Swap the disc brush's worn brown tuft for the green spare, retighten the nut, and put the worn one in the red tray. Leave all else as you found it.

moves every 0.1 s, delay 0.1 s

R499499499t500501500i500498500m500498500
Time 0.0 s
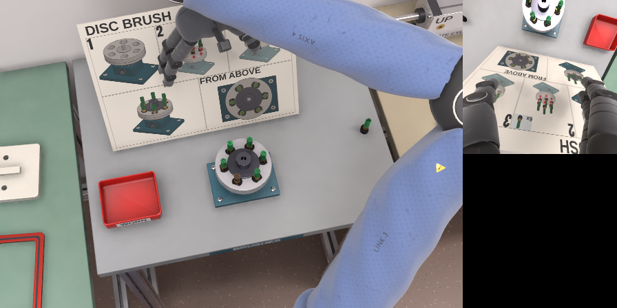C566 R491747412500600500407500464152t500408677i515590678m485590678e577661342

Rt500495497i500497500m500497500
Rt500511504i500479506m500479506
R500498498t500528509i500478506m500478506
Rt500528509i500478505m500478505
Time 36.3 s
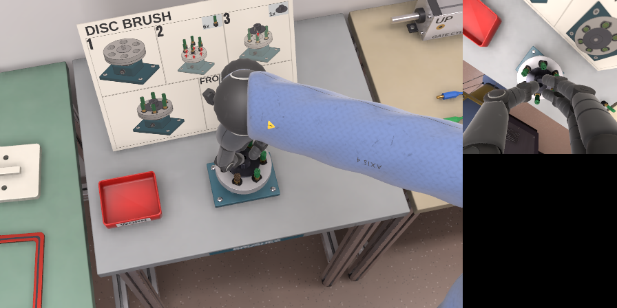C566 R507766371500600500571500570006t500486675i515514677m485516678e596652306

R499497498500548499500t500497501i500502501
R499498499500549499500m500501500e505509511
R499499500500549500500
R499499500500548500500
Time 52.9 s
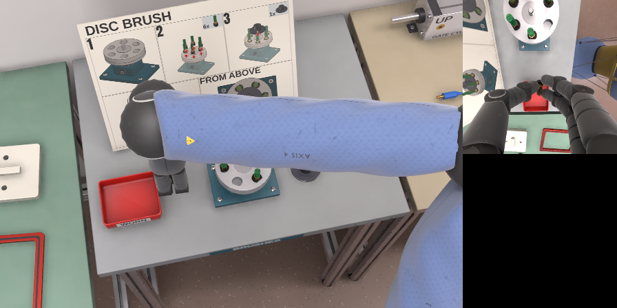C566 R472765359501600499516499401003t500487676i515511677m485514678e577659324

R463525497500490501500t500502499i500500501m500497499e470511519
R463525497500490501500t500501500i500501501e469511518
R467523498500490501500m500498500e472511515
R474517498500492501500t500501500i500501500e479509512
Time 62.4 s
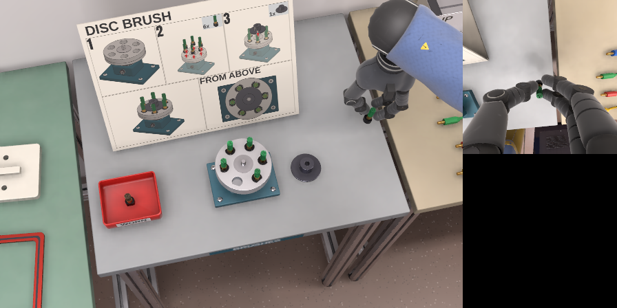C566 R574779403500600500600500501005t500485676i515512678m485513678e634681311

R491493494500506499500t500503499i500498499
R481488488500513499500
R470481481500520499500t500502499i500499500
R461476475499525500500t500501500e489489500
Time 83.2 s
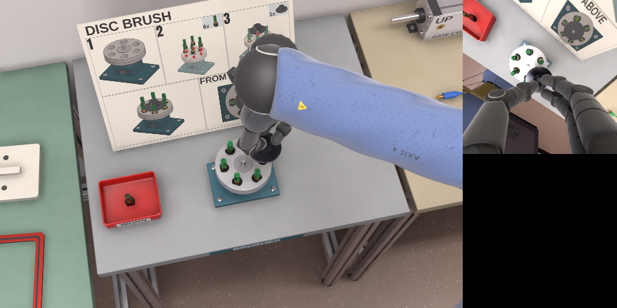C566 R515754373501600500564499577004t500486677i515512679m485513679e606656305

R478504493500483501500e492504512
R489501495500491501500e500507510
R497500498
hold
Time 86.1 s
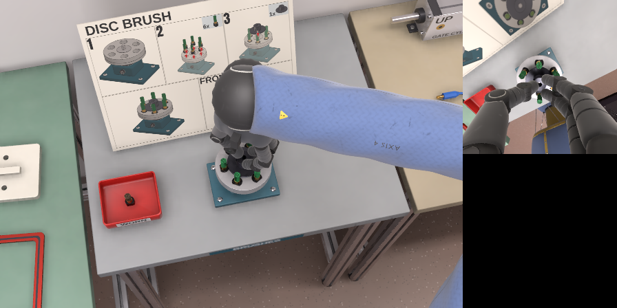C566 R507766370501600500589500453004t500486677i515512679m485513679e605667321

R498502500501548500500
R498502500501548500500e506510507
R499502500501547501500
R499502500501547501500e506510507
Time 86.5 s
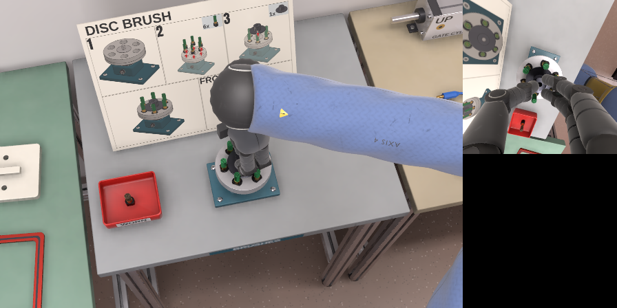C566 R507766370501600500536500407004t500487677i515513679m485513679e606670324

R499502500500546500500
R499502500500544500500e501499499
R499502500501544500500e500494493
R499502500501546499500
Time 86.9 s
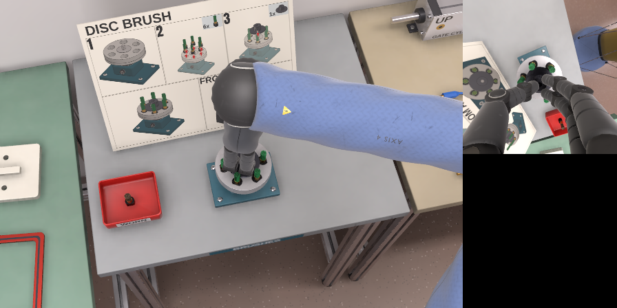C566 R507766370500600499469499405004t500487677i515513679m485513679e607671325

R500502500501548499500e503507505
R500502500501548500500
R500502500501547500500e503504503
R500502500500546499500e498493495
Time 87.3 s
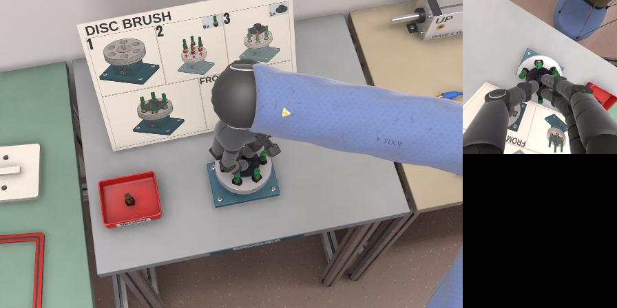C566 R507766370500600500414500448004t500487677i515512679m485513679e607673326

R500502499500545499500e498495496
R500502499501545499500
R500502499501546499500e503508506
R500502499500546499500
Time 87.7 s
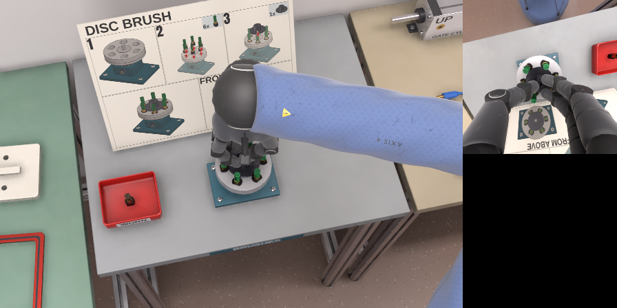C566 R507766370500600500401500514004t500487677i515512679m485513679e607671325

R500502499500545499500e499499499
R500502499500544499500e497491493
R500502498500540499500e495487489
R500502498500533500500e496490491
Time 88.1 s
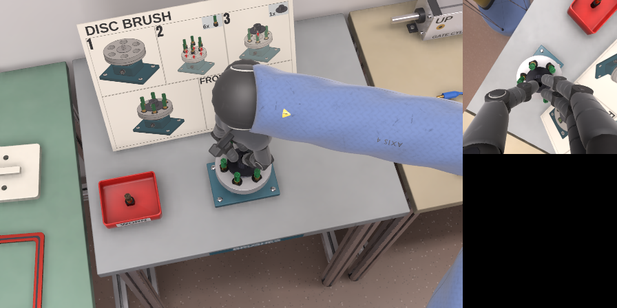C566 R507766370500600500432500574004t500486677i515512679m485513679e607670324

R500502498500520500500
R500502498500508499500
hold
hold
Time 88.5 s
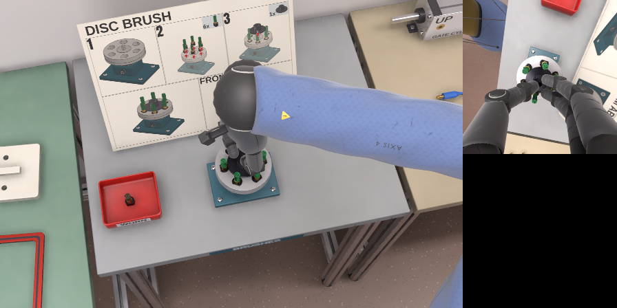C566 R507766370500600501459499591004t500487677i515512679m485513679e606667321

R500501498t500528485i500476489m500476489
R500500498499498500500t500517491i500486493m500486493
R500498498499490500500t500501498i500500498m500499498
R500497498500479500500t500493500i500506499m500506499
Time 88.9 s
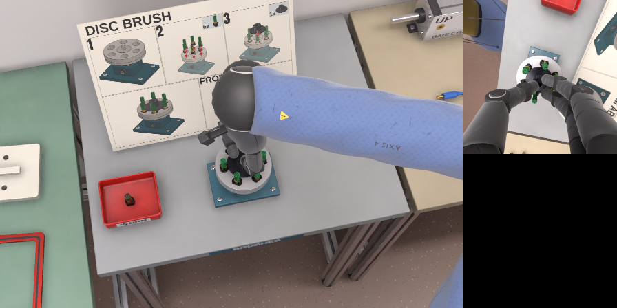C566 R507766370500600500458500591004t500486677i515512679m485513679e606667321

R500495498500466499500t500492501i500507500m500506500e497493494
R499495498500457499500t500493501m500506501e495490491
R498496499500454500500t500498500m500502500e496492493
R499498500500454500500i500501500e498494494
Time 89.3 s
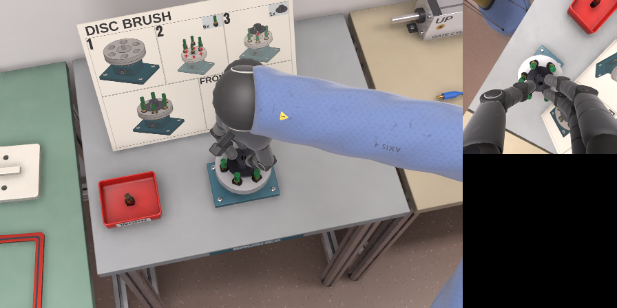C566 R507765370500600500421500562017t500479677i515519678m485519678e604665319

R500499500500454500500
R500499499500453500500e497494493
R500499499500452500500
R499498498500451500500e496492492
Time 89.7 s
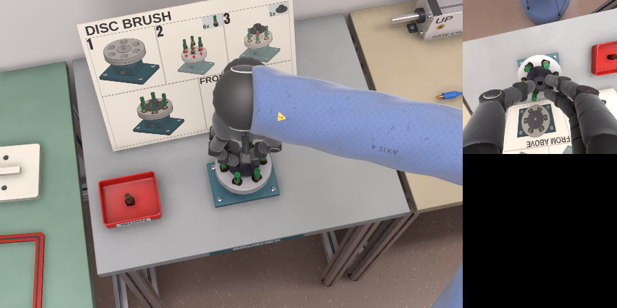C566 R507765371500600500400500495017t500479676i515519678m485519678e603661315

R499499499500451500500
R499499499500452500500e495493492
R499499499500452500500
R499498499501452500500e495492492
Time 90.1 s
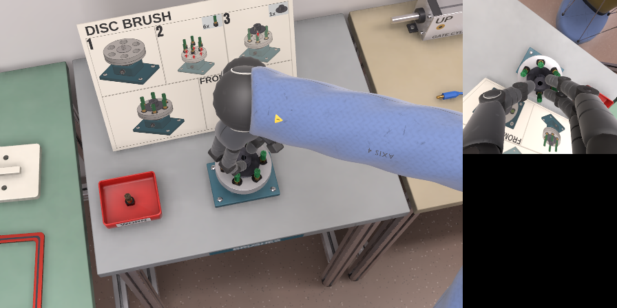C566 R507765371500600500430500428017t500479676i515519678m485519678e600658312

R499499499500452500500
R499499499500451500500e494492491
R499499499500452501500
R499498499500452501500e495492491
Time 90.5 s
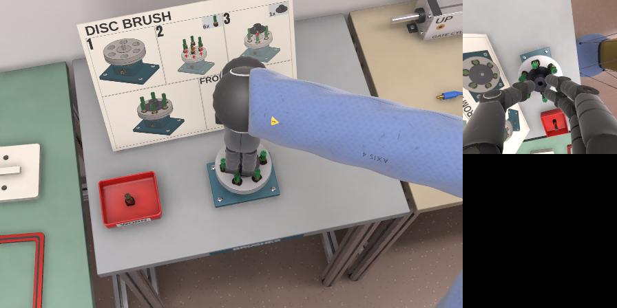C566 R507765371501600500497500400017t500479676i515519678m485519678e597654308

R499498499500451500500
R498498499501451500500e492491490
R498499499500452500500
R500499498500452500500e492492490
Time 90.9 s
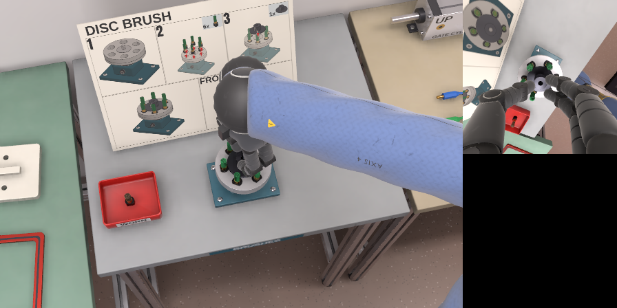C566 R507765371500600500566500425017t500479676i515519678m485519678e594649303

R499499498500452501500
R499498498500452501500e493492490
R499498499500452500500
R499499498500452500500
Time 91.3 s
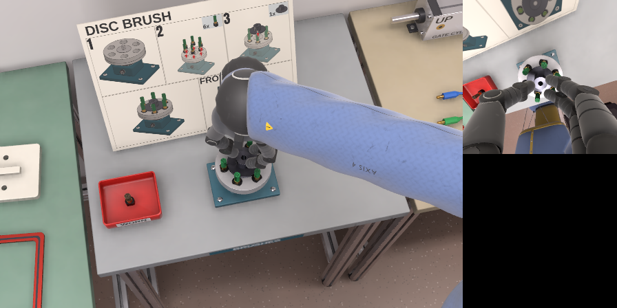C566 R507765371500600500599500489017t500479676i515520678m485519678e590645298

R499500499500452500500e491493489
R500500499500453501500
R499500498500455501500e502501501
R500502498500458500500e517513518
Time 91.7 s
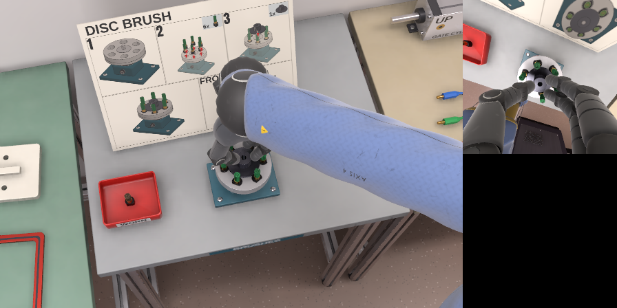C566 R507765370500600500581500558017t500479676i515520678m485519678e585642293

R500503499500467500500e522519525
R500502500500483500500
R499499498
hold
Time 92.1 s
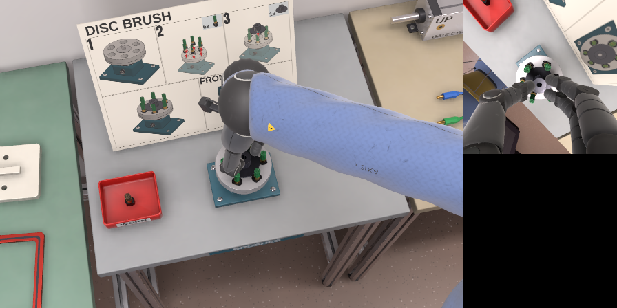C566 R507767371500600500546500589018t500479677i515520678m485519678e591647299

hold
Rt500505500i500495500m500496500e505506508
Re508509511
R500500500500501500500t500505500i500495500m500496500e508508511
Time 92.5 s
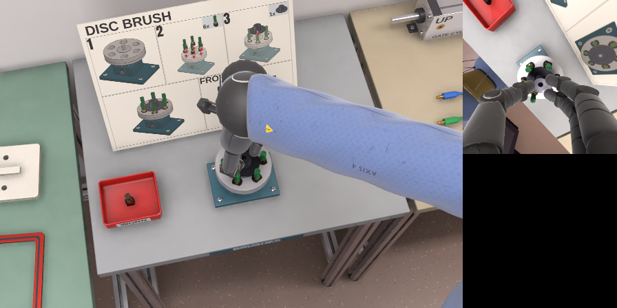C566 R507766370500600500546500589016t500480676i515519678m485518678e592647300

R499500499500502500500t500505500i500495500m500496500e507508511
R499500499500503500500t500505500i500495500m500496500e507509511
R499500499500505500500t500506500i500499500m500501500e509511513
R499501499500515499500t500506500e514519522
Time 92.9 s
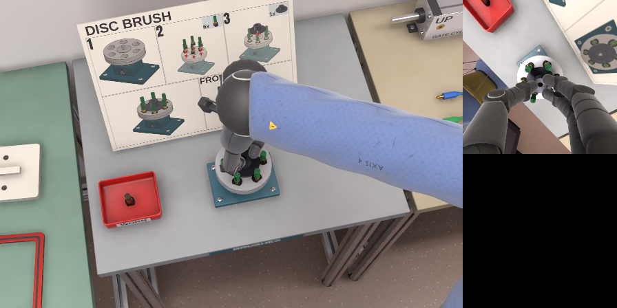C566 R507766370500600500548500588007t500485677i515514679m485515678e595650304

R499502499501526499500t500505497i500494497m500495498
R499503500501537500500t500514492i500485494m500486495
R499502500500545500500t500524486i500477490m500478491
R499502499500549499500t500528484i500475488m500476489
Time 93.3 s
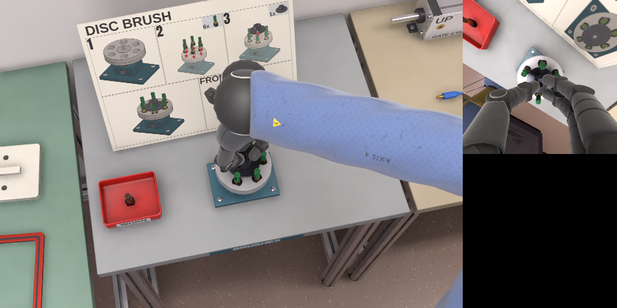C566 R507767370500600500576500565004t500488676i515514679m485515678e600657311

R499502499500549499500i500475488e505510512
R499502499500549500500
R499502499500549500500e506511510
R499502499500549500500
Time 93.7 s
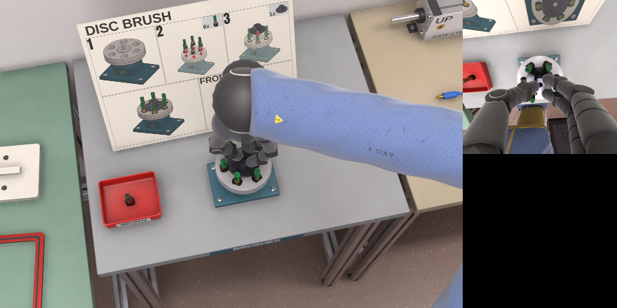C566 R507767371500600500600500497004t500488676i515514679m485515678e602661315

R499502499500549500500e505510510
R499502499500549500500
R499502499500549500500
R499502499500549500500e504510509
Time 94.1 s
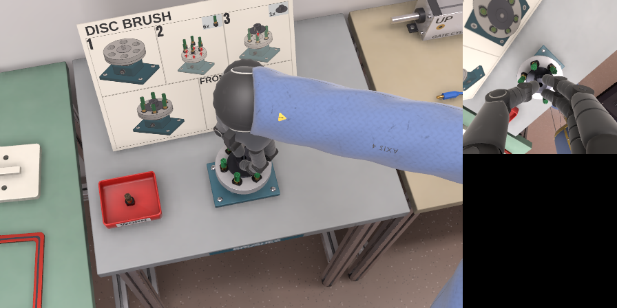C566 R507767371500600500571500430004t500488676i515513679m485515678e604664319

R499502499500549500500
R499502499500548500500
R499502499500547500500e503509508
R499502499500547500500
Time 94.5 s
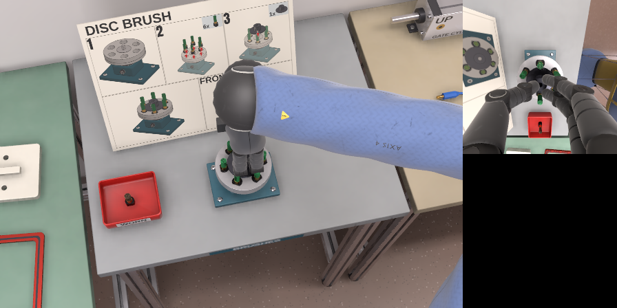C566 R507767371500600500506500400004t500488676i515513679m485515678e606668322

R499502499500547500500e503509508
R499502499500548500500
R499502499500547500500e503509508
R499502499500547500500
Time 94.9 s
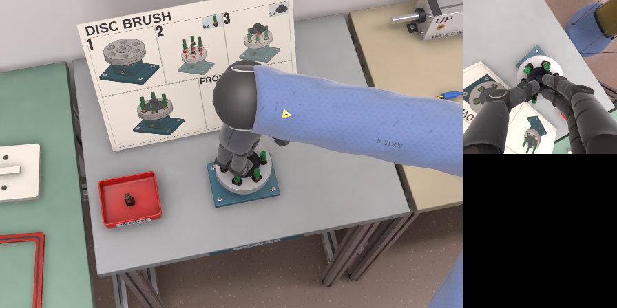C566 R507767370500600500439500421004t500488676i515513679m485515678e607671324

R499502499500547500500e502508507
R499502499500545500500e500500500
R499502499500544499500e498494495
R499502499500545499500e499499499
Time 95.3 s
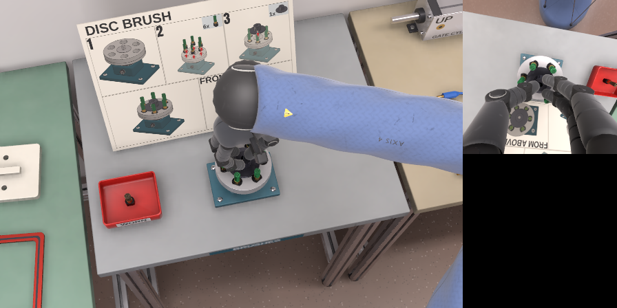C566 R507767370500600500402500478004t500488676i515514679m485515678e607672325

R499502499500546500500
R499502499500546500500e504508507
R499502499500545500500
R499502499500544499500e499496496
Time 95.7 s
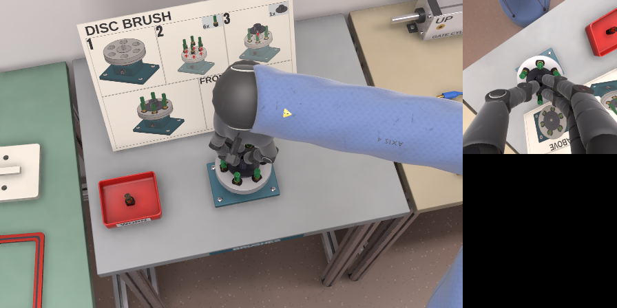C566 R507767370500600500411500545004t500488676i515513679m485515678e607672326

R499502499500540499500e496487488
R499502499501535499500e497489490
R499502499501523500500e499494493
R500502499500510500500
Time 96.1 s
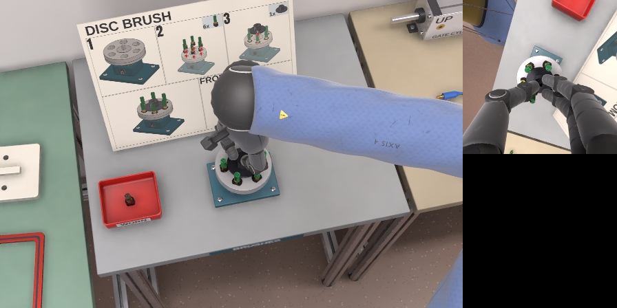C566 R507767370500600500452500588004t500488676i515513679m485515678e606668323

hold
hold
R499500499t500527485
R499499499500498500500t500519490i500483492m500484493
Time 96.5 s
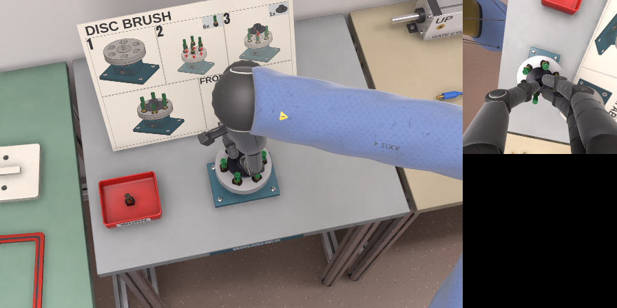C566 R507767370500600500459500591004t500488676i515513679m485515678e605668321

R500498499500489500500t500503497i500497497m500496498
R500496499500479500500t500493500i500505499m500504500e499495496
R500495499500467500500t500491500i500506499m500505500e498492493
R499494498501457500500t500491501i500507500e497492492
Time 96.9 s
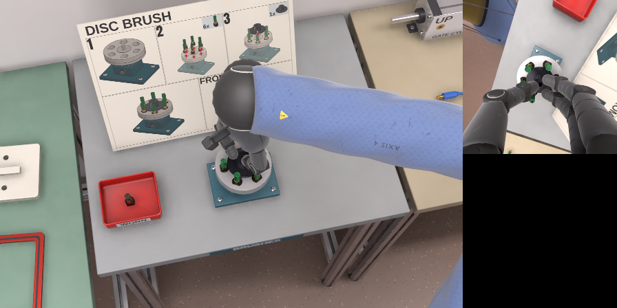C566 R507766370500600500440500580009t500484676i515515677m485516678e605667321

R499497498501454500500t500497501i500503501e497494494
R499498499500454500500
R500498500500454500500e497494494
R500499500500453500500i500499500
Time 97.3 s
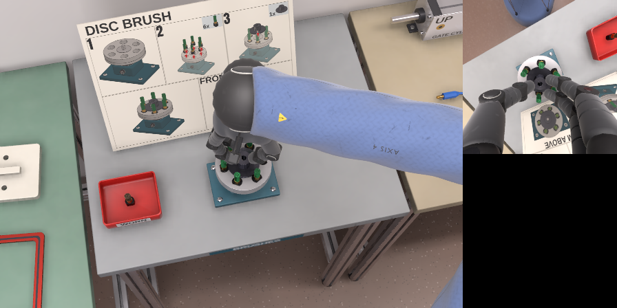C566 R507765370500600500402500522018t500479677i515520678m485519678e604663317

R499499499500452500500e496493493
R499499499500451500500
R499498498500451500500e495492492
R499499499500452500500
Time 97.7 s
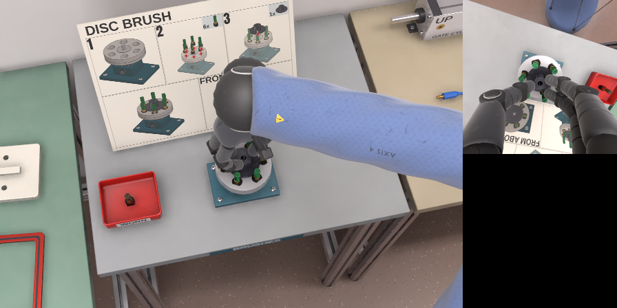C566 R507765370500600500413500450018t500479677i515519678m485519678e602660314

R499499499501452500500e495492491
R499499500500452500500
R499498499500452500500e494492492
R499499499500451500500
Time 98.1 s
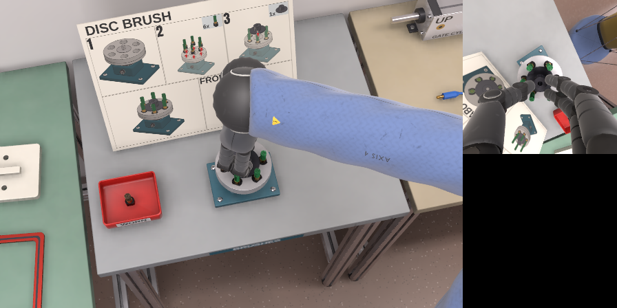C566 R507766371500600500469500405018t500479677i515519678m485519678e599656310

R499498498500451500500e495492490
R499499499500452501500
R499498499500452501500e494492490
R499499499500452500500
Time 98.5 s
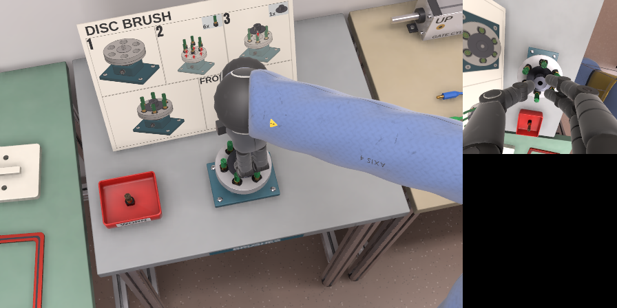C566 R507766371500600500542500409018t500479677i515519678m485519678e596652305

R498499498501451500500
R499499499500451500500e492492490
R500498499500452500500
R499498498500452501500e492491489
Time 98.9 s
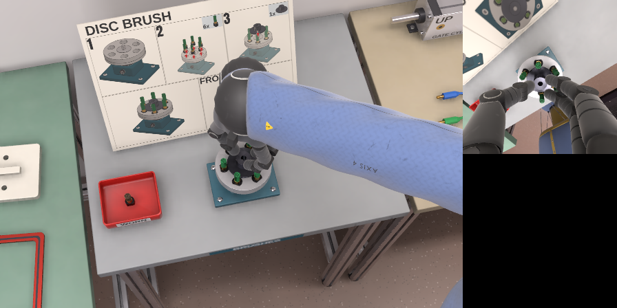C566 R507766371501600500592499462018t500479677i515519678m485519678e592647300

R499499498500452501500
R499499498500452500500
R499500499500452500500e489493490
R499500499500453500500
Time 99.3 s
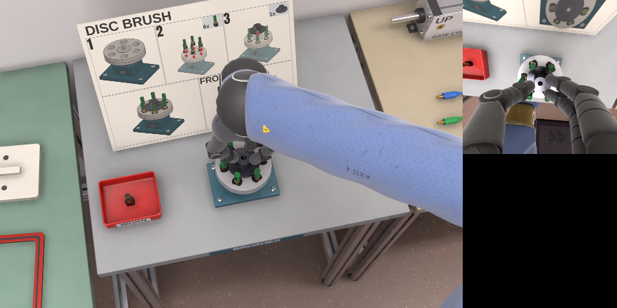C566 R507766370500600500594500534018t500479677i515519678m485519678e587643295

R499500498500455500500e503502502
R500502498500458501500e520515520
R501503499500467501500e524519526
R500501500500483500500
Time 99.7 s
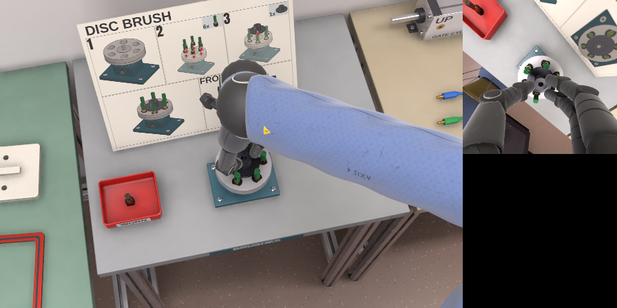C566 R507767370500600500553500585018t500479677i515519678m485519678e588644296

R498499498e502504506
Re501503503
hold
Rt500506500i500495500m500495500
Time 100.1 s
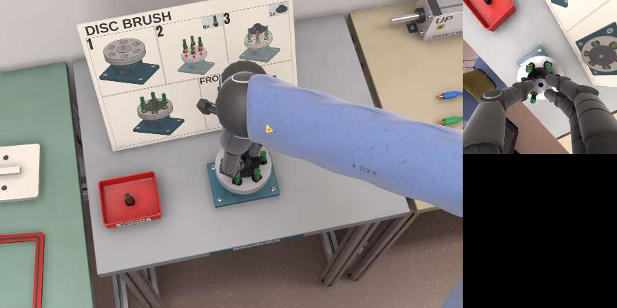C566 R507767370500600500545500589018t500479677i515519678m485519678e591647300

Re505505507
Rt500506500i500495500m500495500e508508510
R499500499500501500500t500506500i500495500m500495500e508508511
R499500499500502500500t500506500i500498500m500499500e507508511
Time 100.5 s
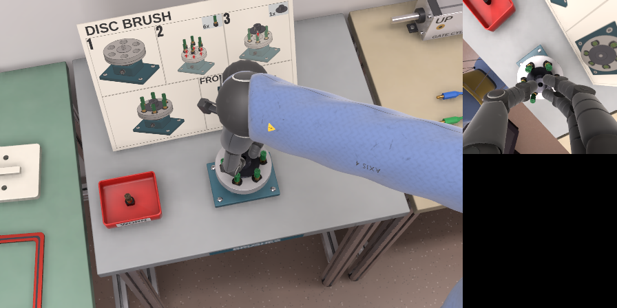C566 R507767370500600500546500589008t500485677i515515679m485515678e593649302

R499501499500503500500t500507499i500499499m500500499e507509511
R499502499500508499500t500509496i500492497m500492497e510514516
R499502500500519499500t500518490i500483493m500483493e515521523
R500502500500530500500t500527484i500475489m500475489
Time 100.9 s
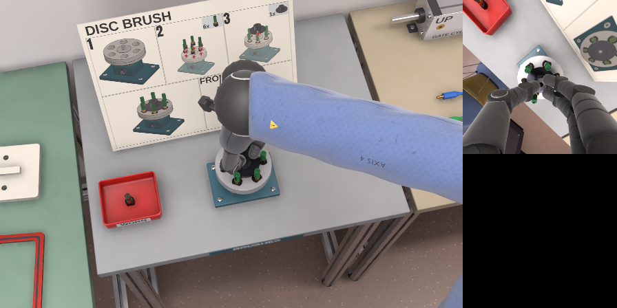C566 R507767370500600500555500584004t500489677i515515679m485516678e596652306

R499502499501540500500t500528484
R499502499501546499500i500476489
R499502499500549499500e505510512
R499502499500549500500i500476488
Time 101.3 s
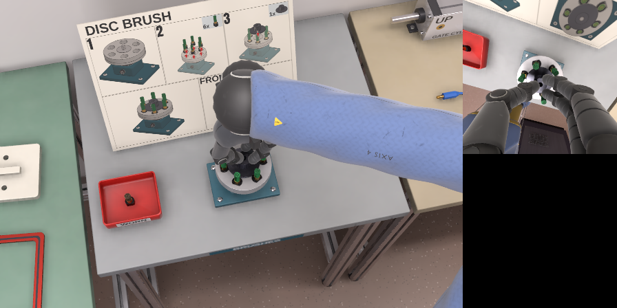C566 R507767370500600500593500537004t500488677i515514679m485515678e601658313

R499502499500549500500e506510511
R499502499500549500500
R499502499500549500500e505510510
R499502499500549500500
